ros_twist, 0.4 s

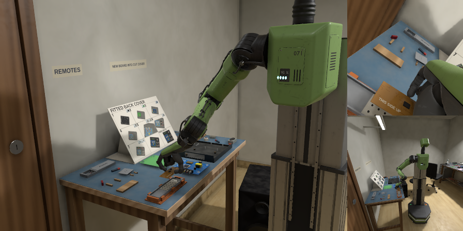R 244 -401 63, 0 0 -100, 20 -98 0, 22, tips 17 21 107, 17 72 108, 6 45 63, -10 43 56. Base. Camera 1012 341 534, -71 -67 -22, -68 74 -3

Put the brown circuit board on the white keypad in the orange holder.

twist: {linear: {x: -0.001, y: -0.001, z: -0.096}, angular: {x: 0.00, y: 0.00, z: 0.00}}
gripper: {position: 0.007}
thumb: {thumb_x: 0.000, thumb_y: 0.000, thumb_z: 0.000}
index: {index_x: 0.000, index_y: 0.000, index_z: 0.000}
middle: {middle_x: 0.000, middle_y: 0.000, middle_z: 0.000}
ring: {ring_x: 0.000, ring_y: 0.000, ring_z: 0.000}
cmd_vel: {linear: {x: 0.000, y: 0.000}, angular: {z: 0.000}}
